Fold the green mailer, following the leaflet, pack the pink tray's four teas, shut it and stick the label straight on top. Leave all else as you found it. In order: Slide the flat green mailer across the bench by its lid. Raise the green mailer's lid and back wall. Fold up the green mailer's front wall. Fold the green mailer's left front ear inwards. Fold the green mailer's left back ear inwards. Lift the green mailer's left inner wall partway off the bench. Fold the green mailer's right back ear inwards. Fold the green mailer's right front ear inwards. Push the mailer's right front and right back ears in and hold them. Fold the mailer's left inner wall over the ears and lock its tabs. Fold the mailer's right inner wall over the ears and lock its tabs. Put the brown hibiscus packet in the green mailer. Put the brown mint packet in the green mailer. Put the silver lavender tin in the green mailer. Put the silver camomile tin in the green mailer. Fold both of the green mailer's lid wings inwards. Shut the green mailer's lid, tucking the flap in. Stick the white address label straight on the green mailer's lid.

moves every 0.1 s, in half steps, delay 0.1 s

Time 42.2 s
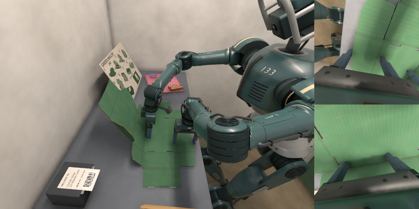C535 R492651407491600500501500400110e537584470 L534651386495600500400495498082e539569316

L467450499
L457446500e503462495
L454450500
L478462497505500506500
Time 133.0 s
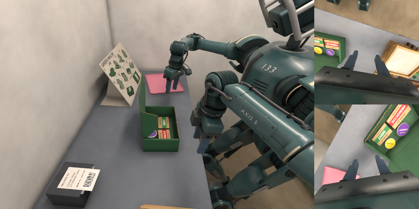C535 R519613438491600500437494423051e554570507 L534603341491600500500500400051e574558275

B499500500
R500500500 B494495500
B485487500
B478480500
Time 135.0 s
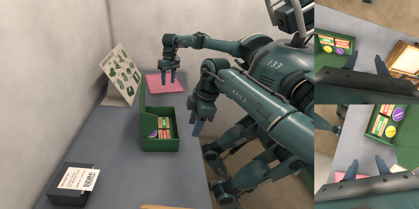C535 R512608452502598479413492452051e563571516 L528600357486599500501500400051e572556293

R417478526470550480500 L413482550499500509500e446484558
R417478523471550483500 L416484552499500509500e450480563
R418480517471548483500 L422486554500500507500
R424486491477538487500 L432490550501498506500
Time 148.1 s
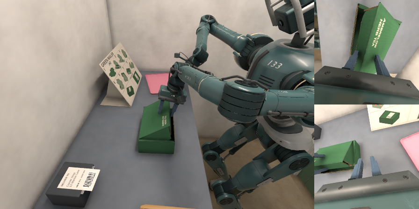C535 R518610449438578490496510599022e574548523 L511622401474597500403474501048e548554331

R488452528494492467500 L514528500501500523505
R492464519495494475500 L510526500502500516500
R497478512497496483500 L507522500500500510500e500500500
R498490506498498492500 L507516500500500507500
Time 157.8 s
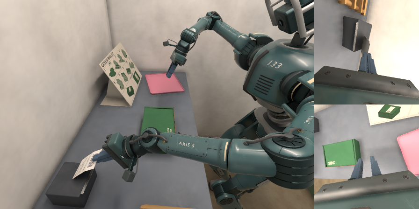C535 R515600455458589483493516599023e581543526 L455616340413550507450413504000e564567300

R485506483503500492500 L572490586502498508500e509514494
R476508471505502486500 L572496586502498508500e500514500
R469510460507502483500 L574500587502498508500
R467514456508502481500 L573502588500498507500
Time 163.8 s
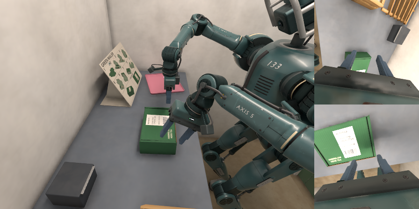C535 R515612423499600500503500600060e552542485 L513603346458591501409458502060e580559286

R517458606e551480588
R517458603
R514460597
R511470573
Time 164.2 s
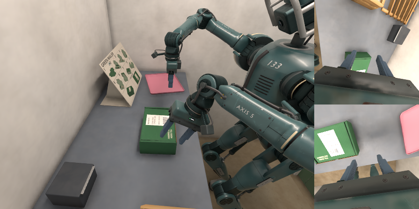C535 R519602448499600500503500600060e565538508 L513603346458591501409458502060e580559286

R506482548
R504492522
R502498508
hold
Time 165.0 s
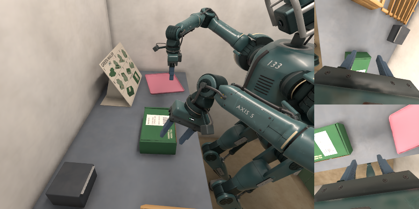C535 R520600454500600500503500600060e568538512 L513603346458591501409458502060e580559286

hold
hold
hold
hold
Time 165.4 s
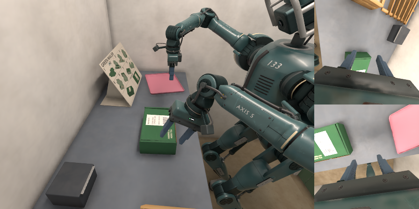C535 R520600454500600500503500600060e568538512 L513603346458591501409458502060e580559286

done
